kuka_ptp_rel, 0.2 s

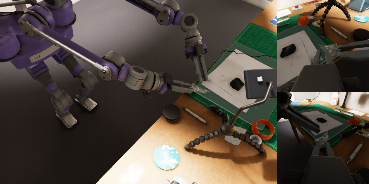R joints -17 59 99 59 31 -71, 760 197 26, 62 68 -39, 74 -68 0, 16. L joints 15 52 93 55 48 -71, 781 262 46, 71 -41 -58, -50 -86 0, 14. Torso joints 161. Camera 978 -349 762, -40 43 -81, 74 67 0

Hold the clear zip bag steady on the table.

R: PTP_REL {A1 -1.20, A2 1.63, A3 -2.00, A4 -3.03, A5 -3.10, A6 3.98}
R: GRIP(12.6)
L: PTP_REL {A1 1.45, A2 -0.88, A3 0.63, A4 1.24, A5 2.61, A6 -2.48}
